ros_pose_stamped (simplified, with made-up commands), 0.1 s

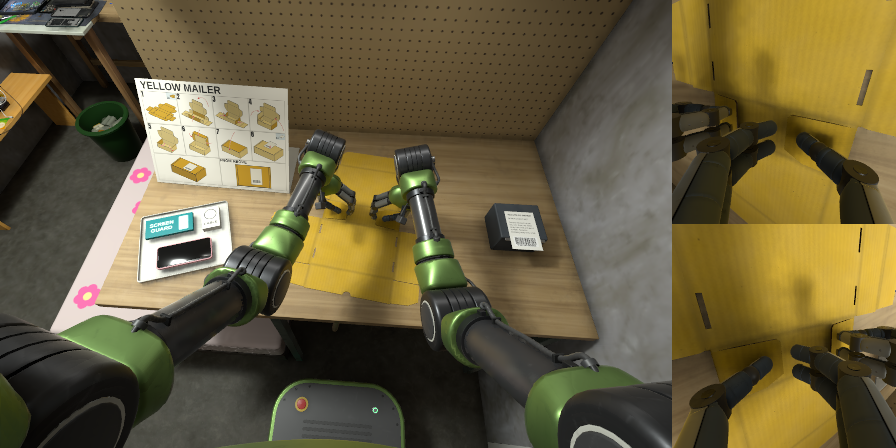R 616 -85 36, 6 48 -88, 11 87 48, 19, tips 0 -21 146, 12 15 146, -12 15 146. L 630 21 37, -6 -48 -88, 11 87 -48, 20, tips 0 22 147, 12 -16 146, -12 -16 146. Base. Camera 101 5 829, 51 4 -86, 7 -100 0
right_pose: {position: {x: 0.6163, y: -0.0850, z: 0.0361}, orientation: {x: 0.060, y: 0.967, z: 0.248, w: 0.017}}
right_gripper: {position: 0.0191}
right_thumb: {thumb_x: 0.0000, thumb_y: -0.0208, thumb_z: 0.1464}
right_index: {index_x: 0.0115, index_y: 0.0155, index_z: 0.1462}
right_middle: {middle_x: -0.0115, middle_y: 0.0155, middle_z: 0.1462}
left_pose: {position: {x: 0.6300, y: 0.0212, z: 0.0368}, orientation: {x: -0.060, y: -0.967, z: 0.247, w: 0.017}}
left_gripper: {position: 0.0205}
left_thumb: {thumb_x: 0.0000, thumb_y: 0.0218, thumb_z: 0.1468}
left_index: {index_x: 0.0115, index_y: -0.0158, index_z: 0.1463}
left_middle: {middle_x: -0.0115, middle_y: -0.0158, middle_z: 0.1463}
base: {forward: 0.0000, left: 0.0000, turn_left: 0.000}

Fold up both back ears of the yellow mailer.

right_pose: {position: {x: 0.6170, y: -0.0838, z: 0.0328}, orientation: {x: 0.060, y: 0.967, z: 0.249, w: 0.017}}
right_gripper: {position: 0.0186}
right_thumb: {thumb_x: 0.0000, thumb_y: -0.0198, thumb_z: 0.1464}
right_index: {index_x: 0.0115, index_y: 0.0158, index_z: 0.1463}
right_middle: {middle_x: -0.0115, middle_y: 0.0158, middle_z: 0.1463}
left_pose: {position: {x: 0.6286, y: 0.0196, z: 0.0332}, orientation: {x: -0.061, y: -0.967, z: 0.249, w: 0.018}}
left_gripper: {position: 0.0194}
left_thumb: {thumb_x: 0.0000, thumb_y: 0.0202, thumb_z: 0.1463}
left_index: {index_x: 0.0115, index_y: -0.0163, index_z: 0.1461}
left_middle: {middle_x: -0.0115, middle_y: -0.0164, middle_z: 0.1461}
base: {forward: 0.0001, left: 0.0000, turn_left: 0.000}
